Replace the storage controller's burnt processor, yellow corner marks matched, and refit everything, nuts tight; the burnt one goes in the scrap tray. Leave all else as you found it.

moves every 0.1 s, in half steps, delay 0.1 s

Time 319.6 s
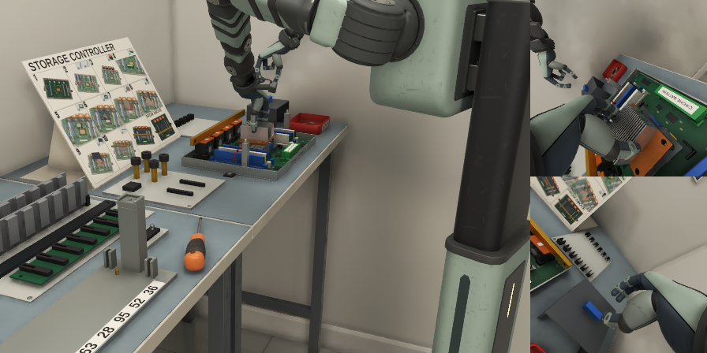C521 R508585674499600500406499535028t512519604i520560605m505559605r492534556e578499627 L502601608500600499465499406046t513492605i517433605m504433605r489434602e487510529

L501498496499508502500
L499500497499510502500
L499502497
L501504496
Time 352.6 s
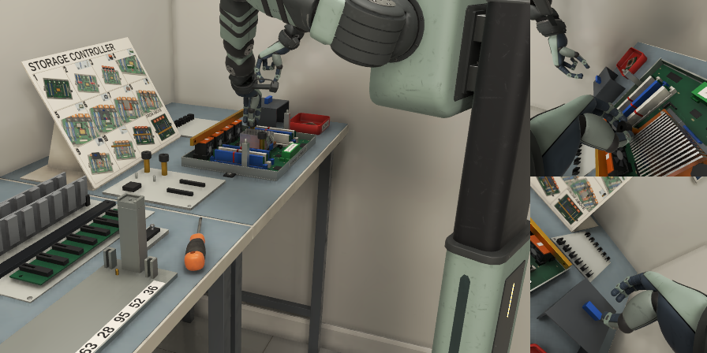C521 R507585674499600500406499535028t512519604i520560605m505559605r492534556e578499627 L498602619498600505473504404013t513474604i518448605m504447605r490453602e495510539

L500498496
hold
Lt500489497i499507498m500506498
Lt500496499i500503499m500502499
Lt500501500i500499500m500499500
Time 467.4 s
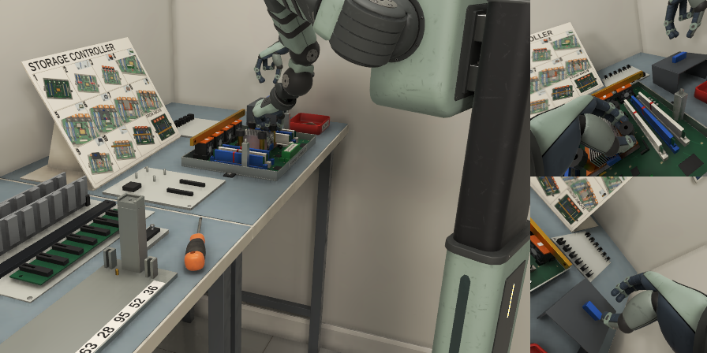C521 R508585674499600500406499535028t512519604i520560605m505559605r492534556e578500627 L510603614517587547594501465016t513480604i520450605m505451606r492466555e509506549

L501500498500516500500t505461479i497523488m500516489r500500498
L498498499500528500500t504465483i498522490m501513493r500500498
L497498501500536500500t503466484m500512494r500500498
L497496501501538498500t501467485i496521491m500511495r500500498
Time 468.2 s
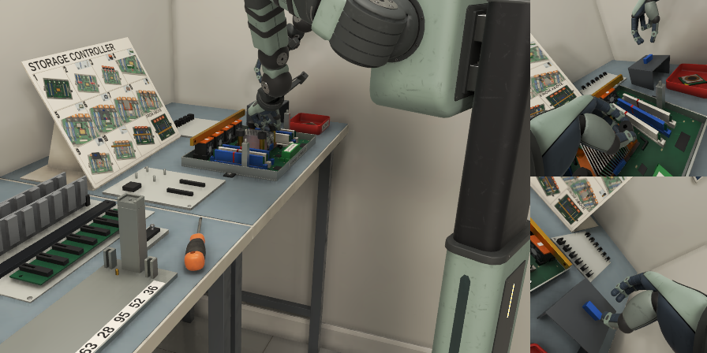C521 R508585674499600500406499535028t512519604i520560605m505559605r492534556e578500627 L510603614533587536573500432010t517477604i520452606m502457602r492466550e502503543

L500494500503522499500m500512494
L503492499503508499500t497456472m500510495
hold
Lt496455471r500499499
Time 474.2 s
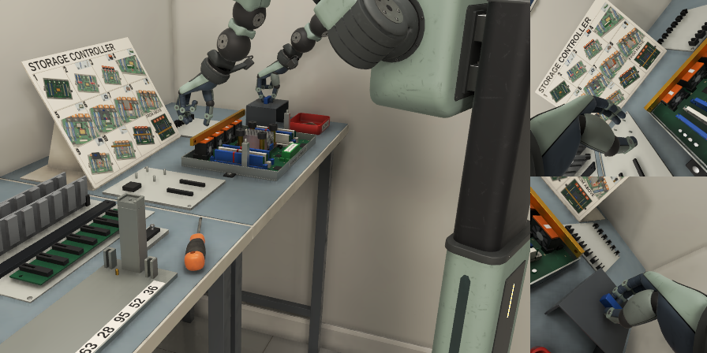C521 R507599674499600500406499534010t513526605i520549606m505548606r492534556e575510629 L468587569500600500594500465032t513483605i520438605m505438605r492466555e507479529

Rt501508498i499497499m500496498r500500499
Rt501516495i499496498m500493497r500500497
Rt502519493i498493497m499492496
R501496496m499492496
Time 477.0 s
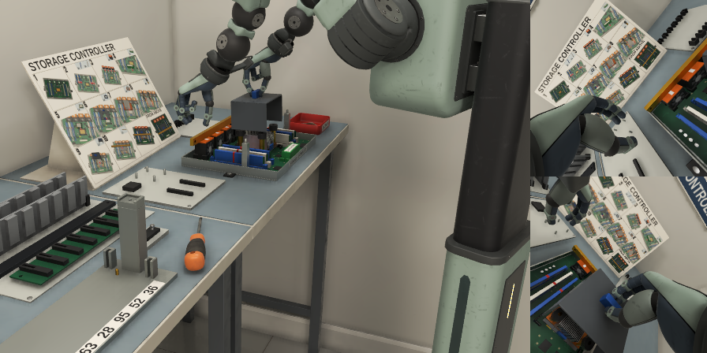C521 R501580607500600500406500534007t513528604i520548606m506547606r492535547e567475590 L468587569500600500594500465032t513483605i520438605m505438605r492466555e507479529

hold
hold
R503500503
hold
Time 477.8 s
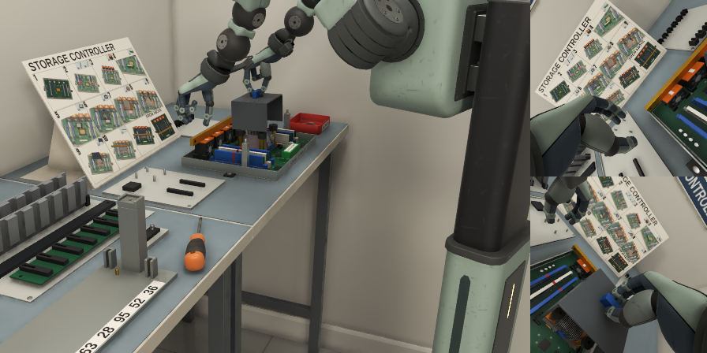C521 R501580607500600500406499534007t513528604i520548606m506547606r492535547e568475591 L468587569500600500594500465032t513483605i520438605m505438605r492466555e507479529

R505512498e493512514
R503522499e492518527
R502530501e489526530
R502538501e485532524
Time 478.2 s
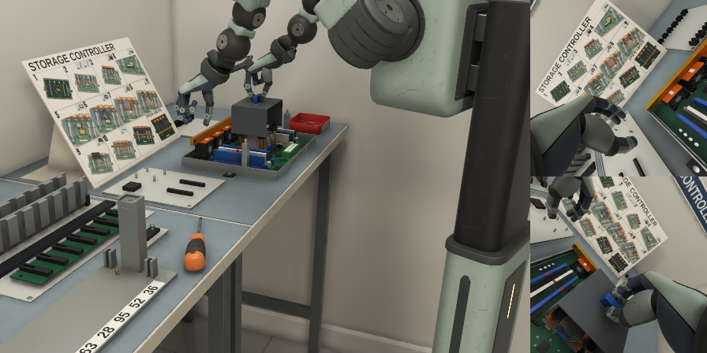C521 R502584607497600502406496534007t513528604i520548606m506547606r492535547e567477593 L468587569500600501594500465032t513483605i520438605m505438605r492466555e507479530

R502538501
R504538500
R503530499
R503522499
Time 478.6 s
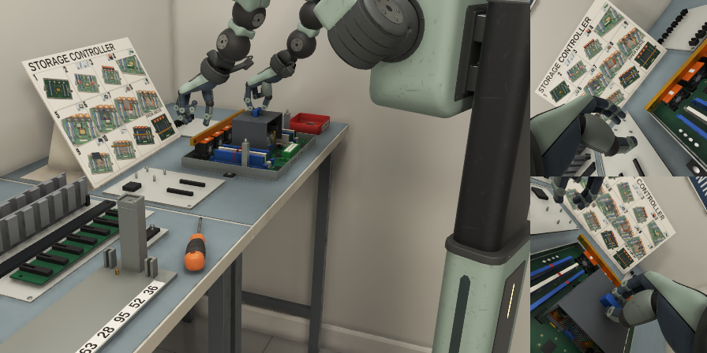C521 R502593607496600502406496534007t513528604i520548606m506547606r492535547e563483597 L468587569500600500594500465032t513483605i520438605m505438605r492466555e507479529

R503514499
R502508501
R502502501
hold
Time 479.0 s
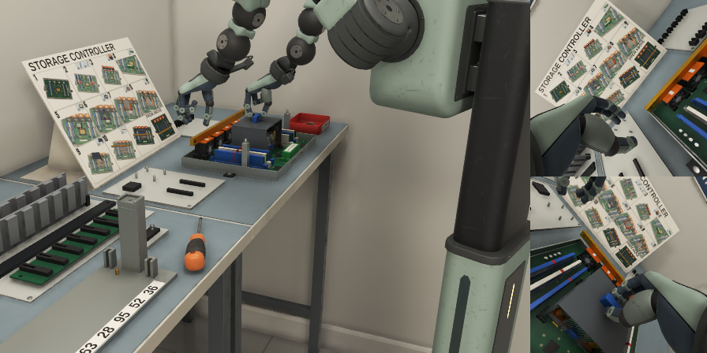C521 R502596607496600502406496534007t513528604i520548606m506547606r492535547e561486598 L468587569500600500594500465032t513483605i520438605m505438605r492466555e507479529

hold
R503500497
R501502496
R501504498
R503504499
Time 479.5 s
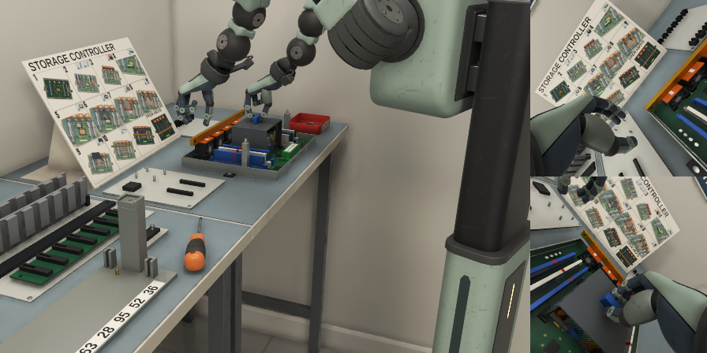C521 R502596607496600502406496534007t513528604i520548606m506547606r492535547e561487598 L468587569500600500594500465032t513483605i520438605m505438605r492466555e507479529

R503504499
R503506499
R503504499
R503504499
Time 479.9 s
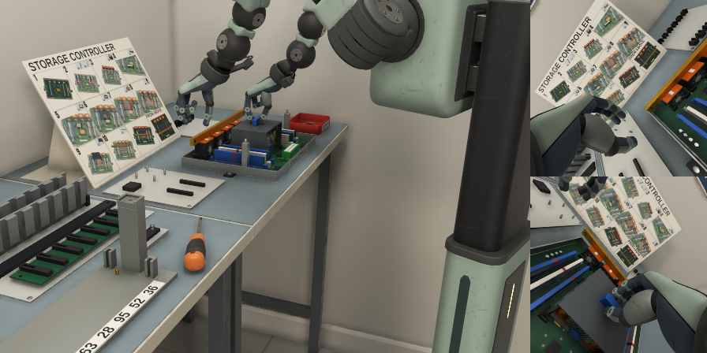C521 R502598607496600502406496534007t513528604i520548606m506547606r492535547e560488598 L468587569500600500594500465032t513483605i520438605m505438605r492466555e507479529

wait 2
Rt501512496i498493497m499493496r500501500
Rt500504499i499498499m500498499r500501500
Rt500499500i500501500m500501500r500499500
Rr500499500
Rt500499500i500501500m500501500
Rt500499500i500501500m500501500
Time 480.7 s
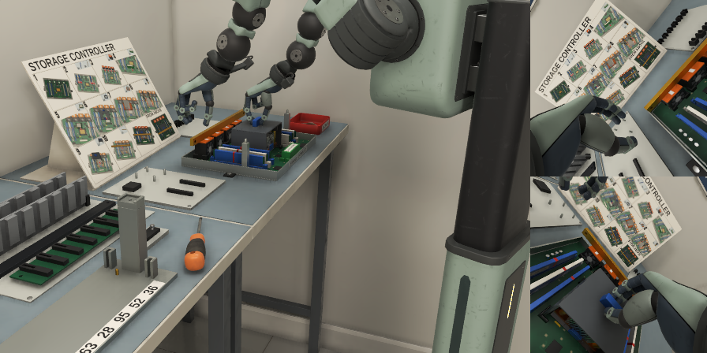C521 R502598607496600502406496534010t513526604i520549606m505549606r492535547e560488598 L468587569500600500594500465032t513483605i520438605m505438605r492466555e507479529

Rt500497500i500503500m500503500
Rt500493500i500508500m500509500r500500502
Rt500488500i500510500m500511500r500499505
Rt500485500i500510500m500510500r500499506
Rt500486500
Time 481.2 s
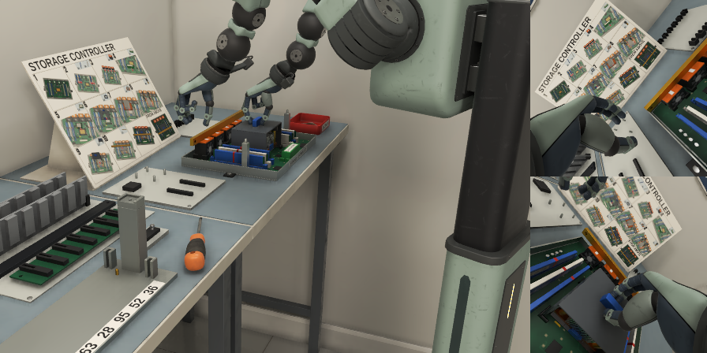C521 R502598607496600502406496534021t513523604i520556606m506556606r492535549e560488598 L468587569500600500594500465032t513483605i520438605m505438605r492466555e507479529

Rt500489500r500500504
R503498499t500492500 L502500501
R503486499t500495500 L501504509
R500468504t500499501 L499508519
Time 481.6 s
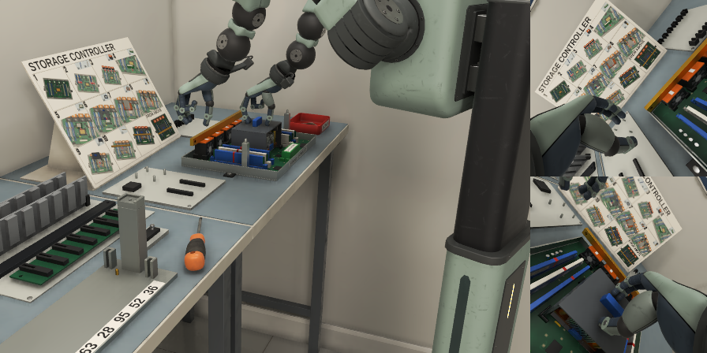C521 R502598607496600502406496534040t513510604i520562606m506562606r492534555e560488598 L468587569500600501594500465032t513483605i520438605m505438605r492466555e507479529

R494458528t500506501 L496514535
R485458552498500499500t500509501 L494520549
R477476579499500497500t500508500 L493522557
R472496596499500497500 L492522555
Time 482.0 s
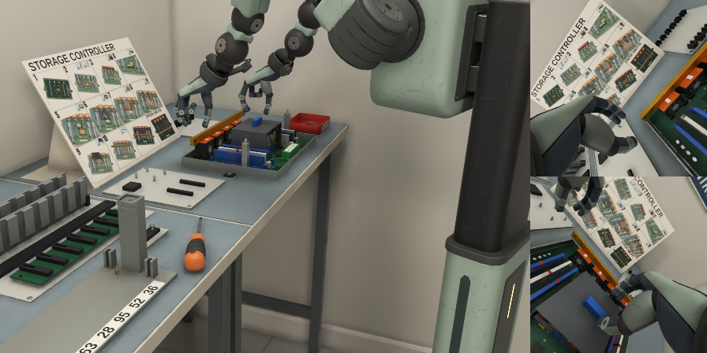C521 R500590613497600502406496534037t513512605i520562606m506562606r492534555e564484600 L466591576500600500594500465032t513483605i520438605m505438605r492466555e507484534

R471506600499500497500 L493516542
R472506598 L497510525
R474506593501502498500 L501504509
R478508581501502498500
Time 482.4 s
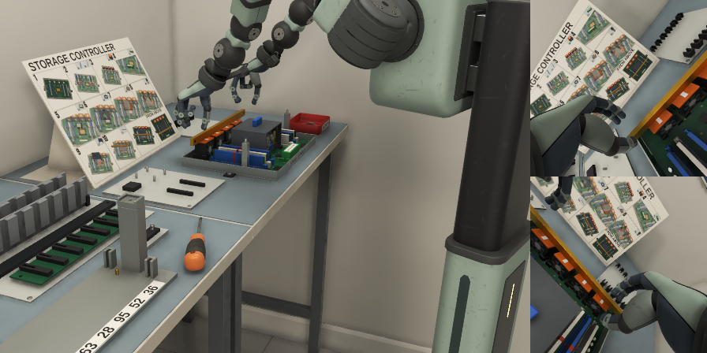C521 R493591635499600501406499534033t513516605i520562606m506562606r492534555e565492610 L464595586500600500594500465032t513483605i520438605m505438605r492466555e507490540

R486516555501500498500
R492522527
R496516509
hold
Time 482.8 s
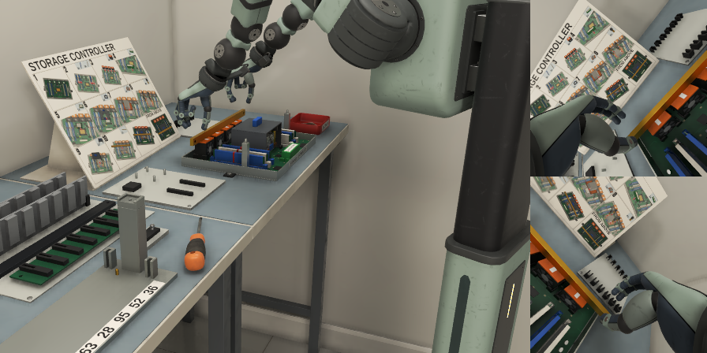C521 R489594647500600500406500535033t513516605i520562606m506562606r492534555e563502615 L464595587500600500594500465032t513483605i520438605m505438605r492466555e507490540

hold
hold
hold
hold
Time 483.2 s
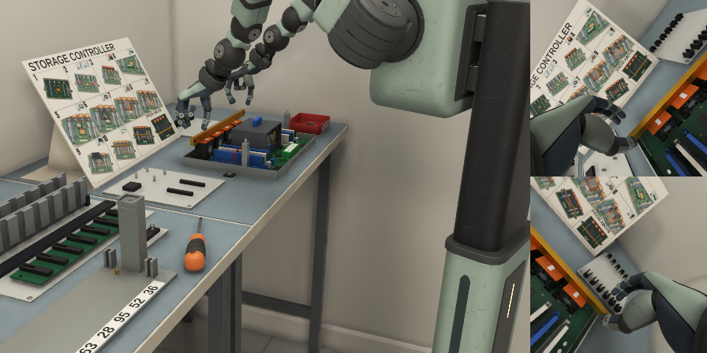C521 R488595648500600501406500535033t513516605i520562606m506562606r492534555e563503615 L464595586500600500594500465032t513483605i520438605m505438605r492466555e507490540

R501498496
hold
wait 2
R501508498 L501506498
R501518498 L501518498
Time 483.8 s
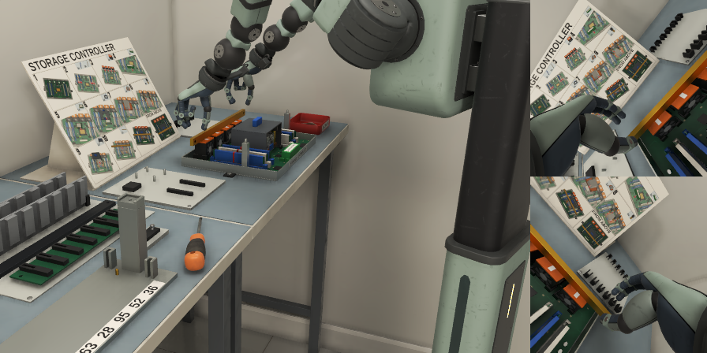C521 R488595647500600501406500535033t513516605i520562606m506562606r492534555e563503615 L464595586500600500594500465032t513483605i520438605m505438605r492466555e507490540

R501526498499500502500 L501528498
R500530500 L501530498
R503528499 L503528499498500499500
R503522499 L503520499
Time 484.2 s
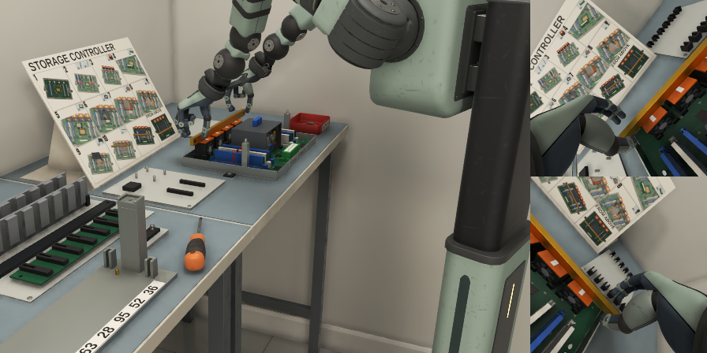C521 R488601648499600500406499535033t513516605i520562606m506562606r492534555e562507616 L464601586500600500594500465032t513483605i520438605m505438605r492466555e506495542

R503510499499502502500 L503510499
hold
R501498496500500500500
R501498496
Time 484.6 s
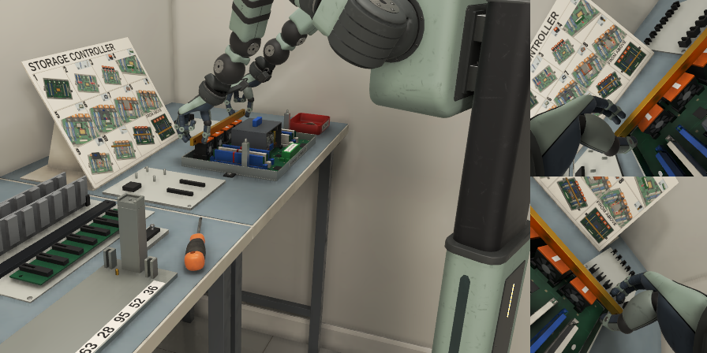C521 R488603648499600500407499536033t513516605i520562606m506562606r492534555e562510616 L464603587500600499594500465032t513483605i520438605m505438605r492466555e506497543

Rt500501500i500497500m500497500 Lt500497499i500501500m500501500
Rt500505500i500494500m500494500 Lt500494499i500504500m500505500
Lt500495500
Rt500505500i500494500m500494500 Lt500496500i500504500m500505500
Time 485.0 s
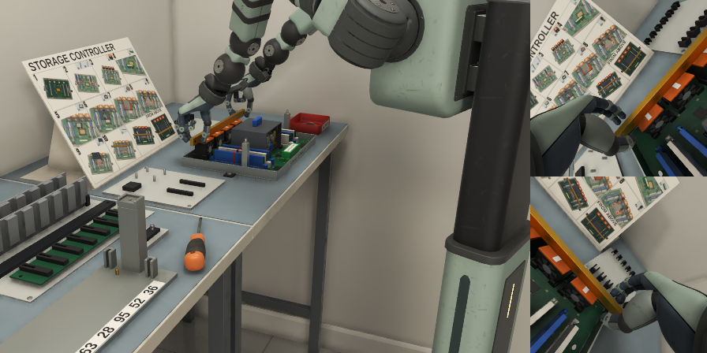C521 R488604647499600500406499535027t513519605i520558606m506558606r492534555e562510616 L464603587500600499594500465026t513479604i520440605m505440605r492466555e506497543

Rt500505500i500494500m500494500 Lt500497500i500504500m500505500
Rt500505500i500494500m500494500 Lt500496500i500504500m500505500
Rt500505500i500494500m500494500 Li500504500m500505500
Rt500505500i500494500m500494500 Lt500497500i500504500m500505500
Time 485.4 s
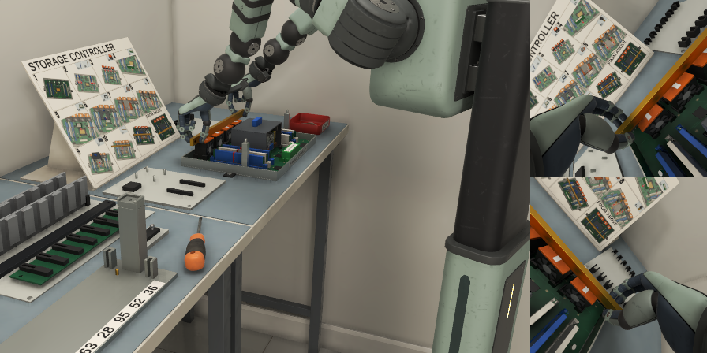C521 R488603647499600500406499535015t513524605i520551606m506551606r492534555e562510616 L464603587500600499594500465017t513475604i520445605m505446605r492466555e506497543

Rt500505500i500494500m500494500 Lt499496500i500504500m500505500
Rt500505500i500493500m500493500 Lt499496500i500504500m500505500
Rt500501499i500496499m500498499 Lt500496500i500505500m500505500
Rt500509497i499495498m499496497r500500499 Lt500495500i500505500m500505500
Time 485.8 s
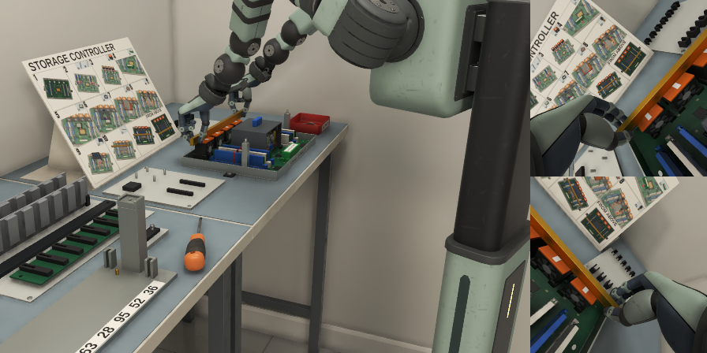C521 R488603647499600500406499535006t513527605i521546606m506546607r492534555e562510616 L464603587500600499594500465008t512472605i520450605m505452605r492466555e506497543

Rt502517493i498493496m499493495r500500497 Lt500501500i500505500m500500499
Rt502522491i497492496m499492495 Li500505500
Lt501493498i499502499m500504498
Rt502520492i497490496m499491495r500500498 Lt502484495i498504498m499508498r500499498
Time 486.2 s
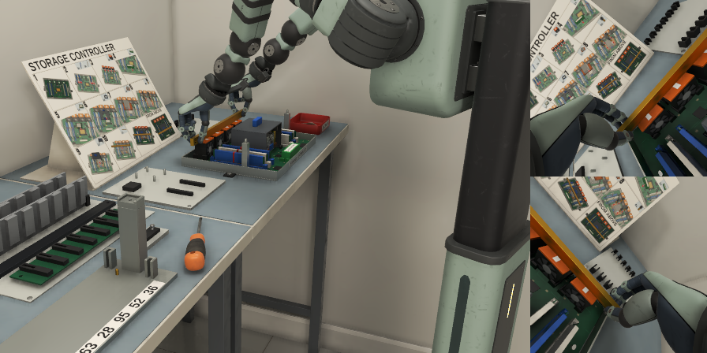C521 R488603647499600500406499535004t513529604i520545605m505546605r492534553e562510616 L464603587500600499594500465007t512473605i521454606m505452605r492466555e506497543

Rt502519493r500500498 Lt502477491i498507496m499511496r500500497
Rr500500498 Lt502478491i498509496m499511495
Lr500500498
R503496497r500500498 L501496496t502480492m499512493r500500498
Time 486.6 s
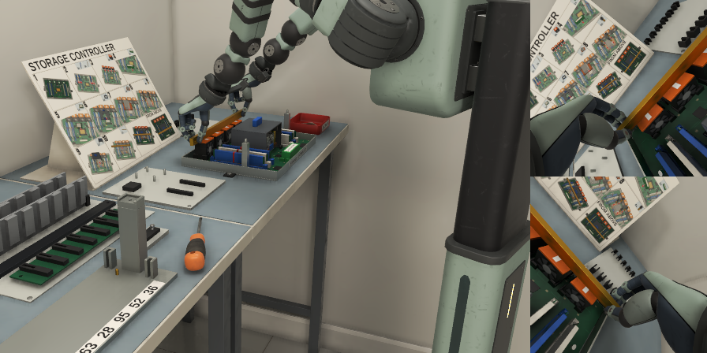C521 R488603647499600500406499535004t513529604i519546606m505546605r492534551e562510616 L464603587500600499594500465004t513470604i520453605m505453606r492466552e506497543

R504494495 L504494495r500500498
R507494494 L507496492r500500498
R510496491r500501498 L510496491
R513498488 L512498490r500500498
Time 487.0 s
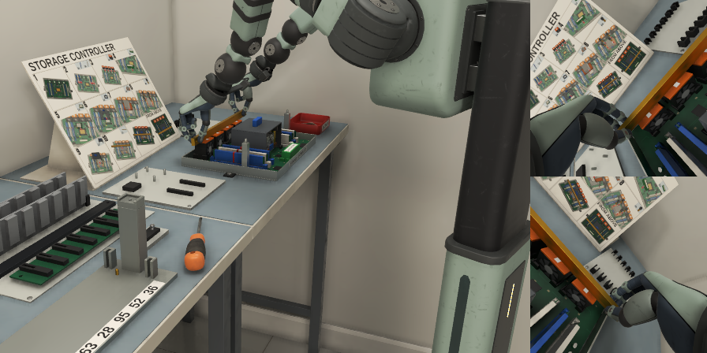C521 R489603647499600500406499535004t513529604i519546606m505546605r492534549e562509616 L465603586500600499593500465003t512470604i520453605m502455605r492466550e506496543

R512500490 L512498490
R507502494 L507500494
R503502497 L503502497500498500500t501480492r500499499
hold
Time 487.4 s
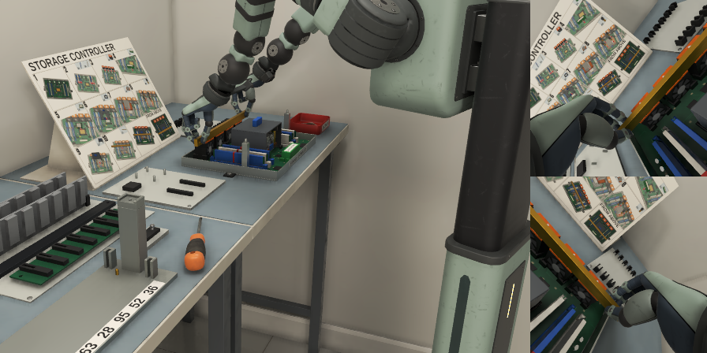C521 R490603645499600500406499535004t513529604i519546606m505546605r492535547e562507616 L467603584500600500594500465003t512470604i520453605m502455605r492466549e506495543

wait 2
Rt500510497i499495498m500495498 Lm502511494r500499499
Rt500499500i500499500m500499500
Ri500501500m500501500
Ri500501500
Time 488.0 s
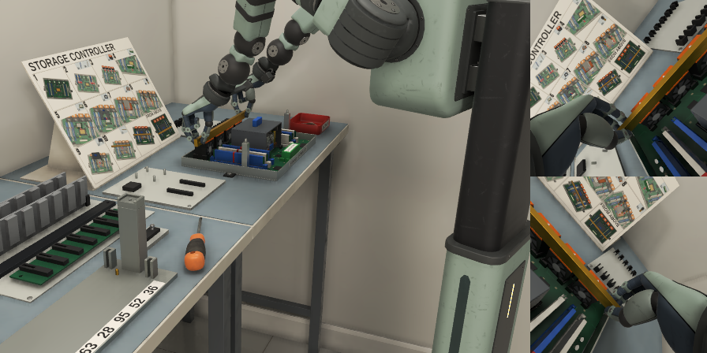C521 R490603646499600500406499535005t512528604i519546606m505546606r492535547e562507616 L467603584500600499594500465003t511470604i520453605m501455605r492464547e506496543

Rt500500499i500501500m500501500
Rt500499500i500501500m500501500 Li498510496m503512493
Rt500495500i500505500m500505500
Rt500492500i500511499m500510499r500499504
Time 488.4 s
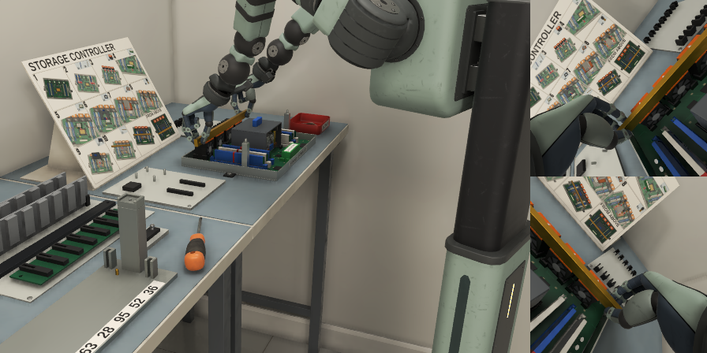C521 R490603646499600500406499535008t513527604i520548606m505548606r492535547e562507616 L467603584500600499594500465003t511470604i520454605m502455605r492464547e506496543

Rt500490500i500513499m500512499r500498505 Li497510496m500510495
Rt500489500i500513500m500513500r500499506
Rt500489500i500512500m500512500r500500505
hold
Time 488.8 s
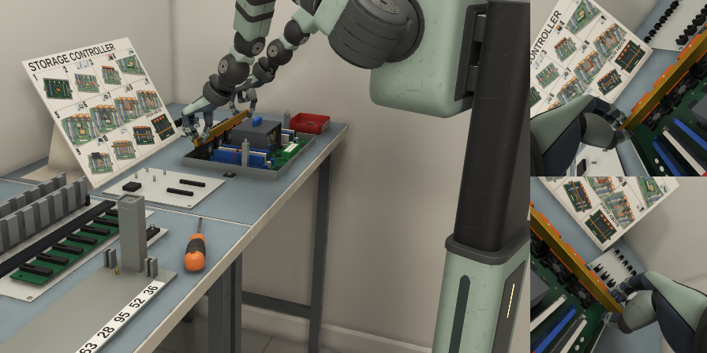C521 R490603645499600500406499535030t512518604i519560605m505560605r492534552e562507616 L467603584500600499594500465003t511470604i520454605m504455605r492464547e506496543

Rt500497500i500504500r500500502
hold
hold
hold
L501500498500500496500
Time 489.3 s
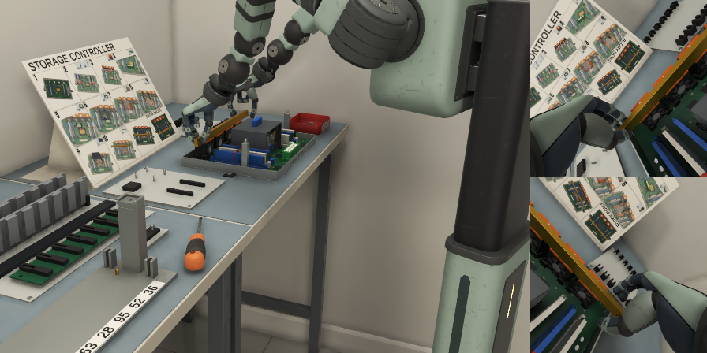C521 R490603645499600500406499535044t512511604i520568605m505568605r492534555e562507616 L467603584500600499594500465003t511470604i520454605m503455605r492464547e506496543

R500500500 L498498499494500487500
L494498500491500478500
R497500501 L491498501490500471500
R497500503 L491498501489500468500
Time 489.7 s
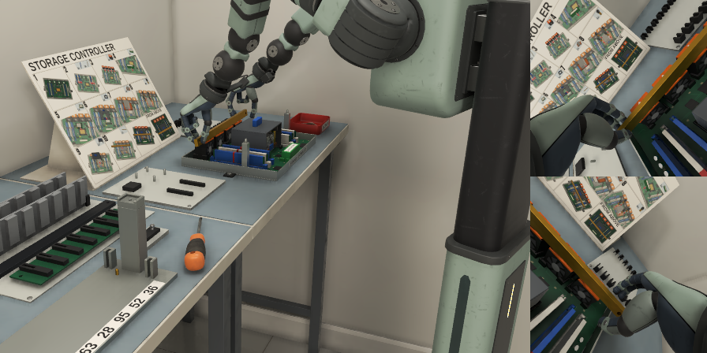C521 R490604646499600500406499535044t512511604i520568605m505568605r492534555e562508616 L467603584510599496593489466003t511470604i520453605m503455605r492464547e504496541

R496500505 L493500502487500465500t502481493m501511494
R498500506 L493500502485500465500
R498500506 L493500502485500465500
R498500506 L494502500488500463500
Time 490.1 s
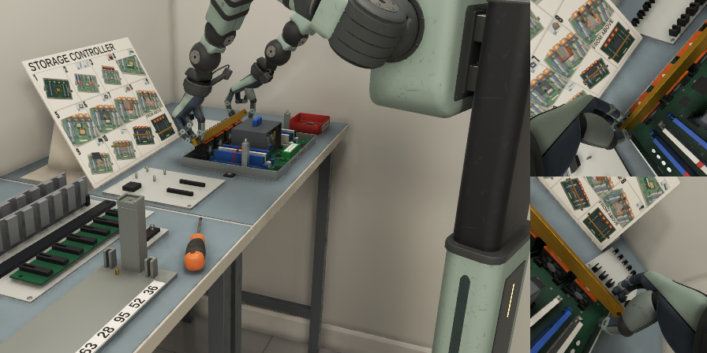C521 R489604647499600500406499535044t512511604i520568605m505568605r492534555e562509617 L466603585535593486587462468003t511470605i520454605m503455605r492464547e499500538

R499500504 L494502500488500463500
R499498502 L494502500487500465500
R500498500 L496504500487500465500
L497504501487500467500
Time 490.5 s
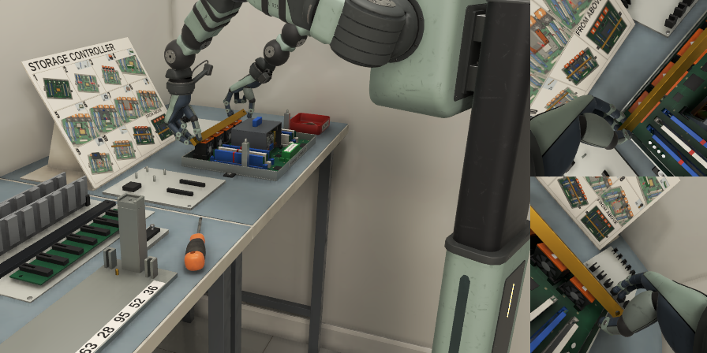C521 R488604648499600500406499535044t512511604i520568605m505568605r492534555e562510617 L464604585558578478573438473003t511470605i520454605m503456605r492464547e495511539

L497502501489500472500
L501500498492500480500
L504498495
hold
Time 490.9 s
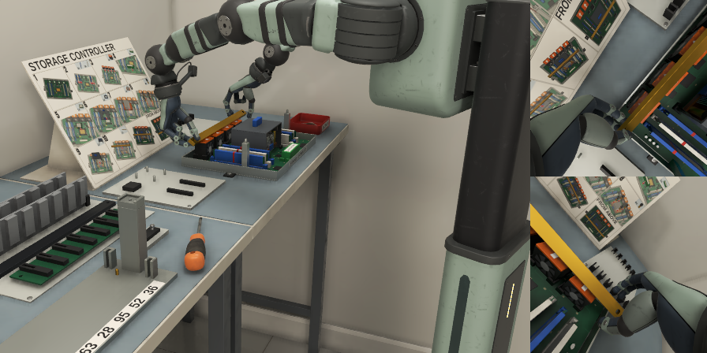C521 R488604648499600500406499535044t512511604i520568605m505568605r492534555e562511617 L464604586573562472558422479003t511470605i520454605m503456605r492464547e495531542

L506496496500500500500
hold
hold
hold
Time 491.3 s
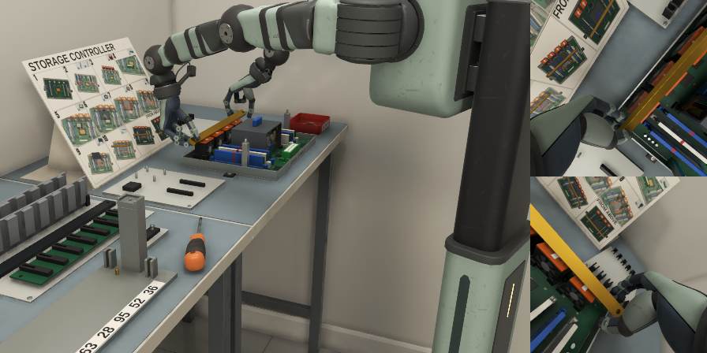C521 R488604648499600500406499535044t512511604i520568605m505568605r492534555e562510617 L464604586574561472558421479003t511471605i520454605m503456605r492464547e495533542

hold
Lt501484495i498507497m502509495
Lt500495498i499502499m501503498
Lt500501500i500499500m499500500
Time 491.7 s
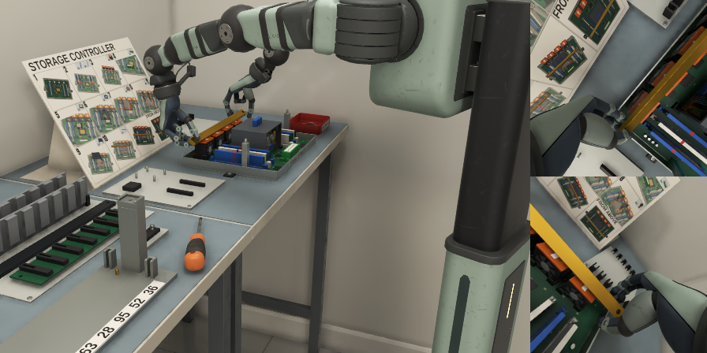C521 R488604648499600500406499535044t512511604i520568605m505568605r492534555e562511617 L464604586574561472558421479003t511471605i519454605m504456605r492464547e495533542

Lm498499500
Li501499500m499499500
Lt501500500i500499500m500499500
Lt500503500i500497500m499497500
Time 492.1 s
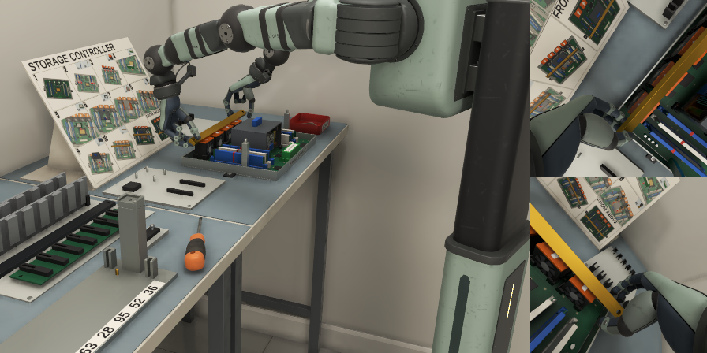C521 R488604648499600500406499535044t512511604i520568605m505568605r492534555e562511617 L464604586574561472558421479007t511473605i520452605m502453605r492464547e495533542

Lt501506500i500493500m500492500r500501502
Lt501509499i500490500m501487499r500501504
Lt501510499i500488500m502486499r500502506
Lt501510500i500488500m502488500r500501505
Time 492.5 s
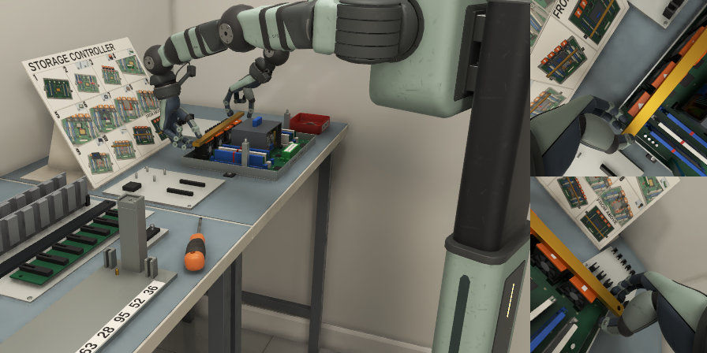C521 R488604648499600500406499535044t512511604i520568605m505568605r492534555e562511617 L464604586574561472558421479022t512479605i520445605m503444605r492465550e495533542

Lt501509500i500490500m502491500r500501504
Lr500500503
Lt500503500m501497500
hold
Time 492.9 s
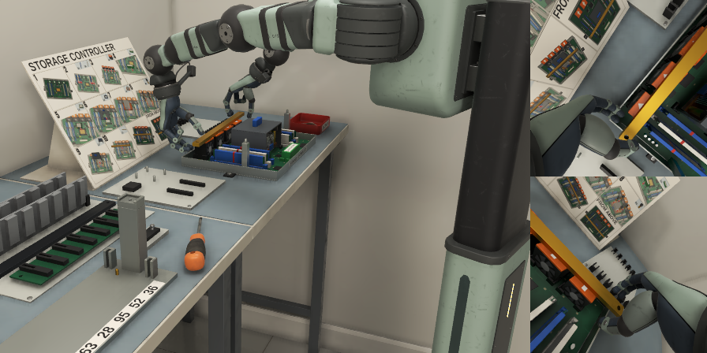C521 R488604648499600500406499535044t512511604i520568605m505568605r492534555e562511617 L464604586574561472558421479042t513488604i520433605m505433605r492466555e495533542

Li500499500
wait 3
R496498505500494500500t500503500i500498500m500499500 L505498493502500505500t500498500i500502500m500501500
R492498510502488501500t500502500i500499500 L507496494507500511500t500499500i500501500m500500501
R497498507t500507500i500497500m500497500 L508494495509498521500t500493499i500503500m500503500
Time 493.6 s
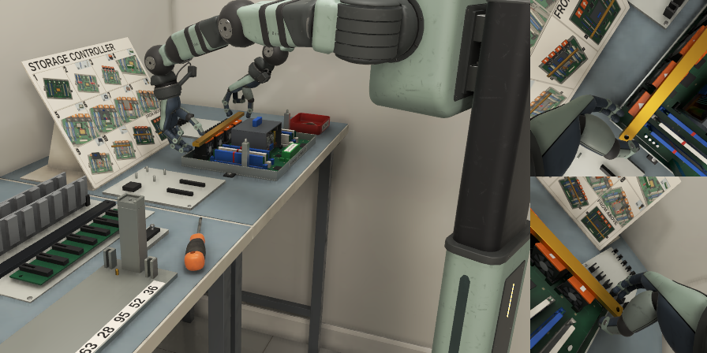C521 R487604649499600500405499532042t513512604i520567605m505567605r492534555e562511617 L464604586572564473560423478043t513488605i520433605m505433605r492466555e495531542

R502498501500498500500t500501500i500499500m500499500 L508494495510498529500t500499500i500501500m500501500
Rt500501500 L508494495511498532500t500499500
Rt501508499i500495499m500496499r500500499 L509494493513498535500t501493499i500504499m500504499r500500499
Rt500500501i500498500m501499500r499500500 L508496495513498535500t500499500i500501500m500501500r500500501
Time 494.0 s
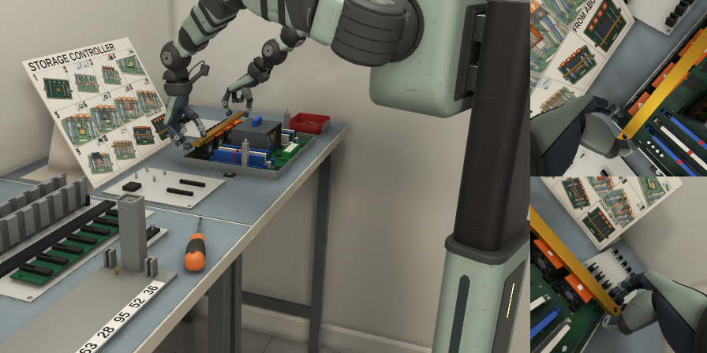C521 R487604650499600500405499530038t512515604i519565605m505566605r492534555e562513618 L465604585557579480575439473039t513486604i520435605m505434605r492466555e494513539

Rt500503500i500498500m500498500 L508498496513498535500t500496500i500502500m500502500r499500500
Rt500496501i500501501r500500501 L508498496512498537500t500503501i500500501r500500501
Rt500497500i500501500 L508498495512498537500
Rt500497500 L508498495513498535500
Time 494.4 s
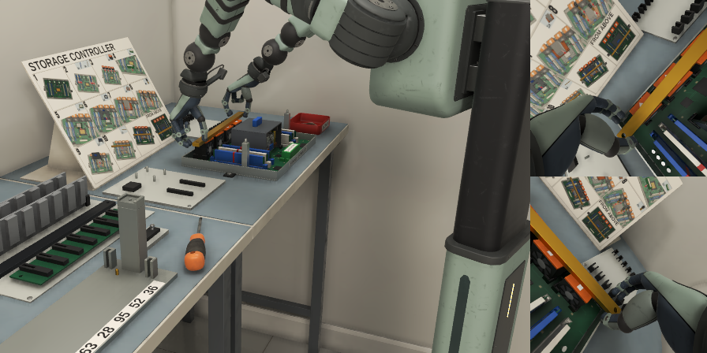C521 R487604650499600500405499530034t513517605i520563606m505564605r491534555e562513618 L465604585534593488588464470034t513483605i520437605m505437605r491466556e497502538

L508498495511498534500t500501500
L508498496511498534500
L507498498510498529500
L505498498509498522500
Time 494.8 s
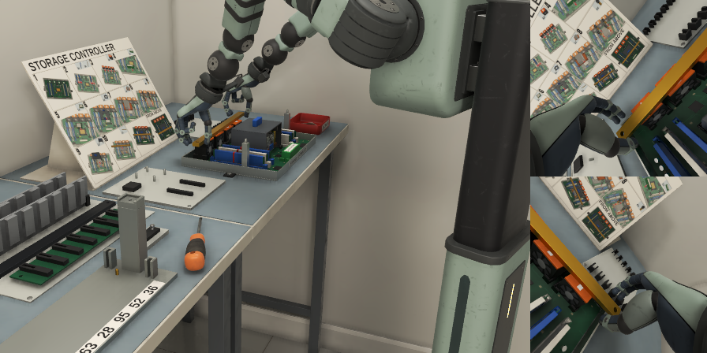C521 R487604650499600500405499530036t513515605i520564605m505563605r492534556e562513618 L466604584509600497595490469036t513485605i520437606m505437605r492466556e502497540

L503500497505498515500
L501500496504500508500
hold
hold
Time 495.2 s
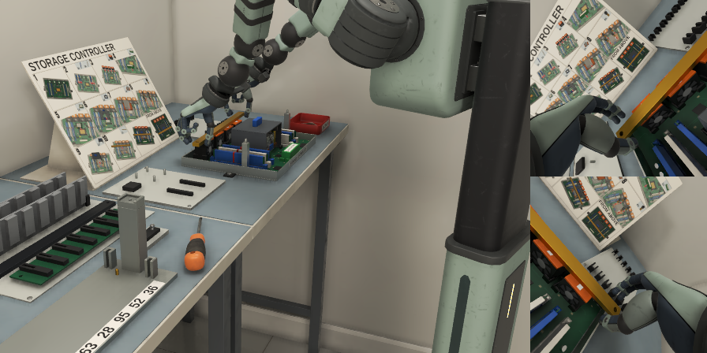C521 R487604650499600500405499530036t513515605i520564605m505563605r492534556e562513618 L466604584499600500595501470036t513485605i520437606m505437605r492466556e505497543

hold
Rt500504500i500497500m500497500 Lt500496500i500504500m500503501
Rt500506500i500495500m500496500 Lt500494500i500506500m500504501
R501500498m500496500 Li500506500m500505500
Rt500505500i500495500m501496500 Lt500495500i500506500m500506500
